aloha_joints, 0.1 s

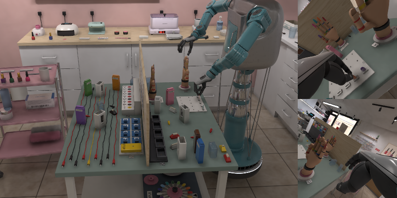R joints 50 75 -90 129 -24 -25 101, 385 -196 207, 28 36 -89, 84 36 41, 58, tips 15 10 124, 21 83 125, 4 83 125. L joints 59 46 -116 117 -1 -69 108, 344 188 53, 0 0 -100, -100 -1 0, 0, tips 16 -40 123, 17 -52 125, 7 -43 69. Torso joints 417. Base. Camera 765 1960 921, -5 -89 -45, -100 5 0
[1.022, 0.797, -2.018, 2.039, -0.012, -1.200, 1.888, 0.00, 0.016, -0.040, 0.123, 0.017, -0.052, 0.125, 0.007, -0.043, 0.069, 0.864, 1.311, -1.577, 2.253, -0.415, -0.439, 1.770, 0.61, 0.015, 0.010, 0.124, 0.021, 0.083, 0.125, 0.004, 0.083, 0.125, 0.417, 0.000, 0.000, 0.000]

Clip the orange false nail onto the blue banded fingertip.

[1.087, 0.838, -2.008, 2.156, 0.050, -1.261, 1.848, 0.00, 0.017, -0.051, 0.119, 0.019, -0.040, 0.120, 0.007, -0.043, 0.066, 0.865, 1.312, -1.577, 2.255, -0.414, -0.440, 1.769, 0.61, 0.015, 0.010, 0.124, 0.021, 0.083, 0.125, 0.004, 0.083, 0.125, 0.417, 0.000, 0.000, 0.000]
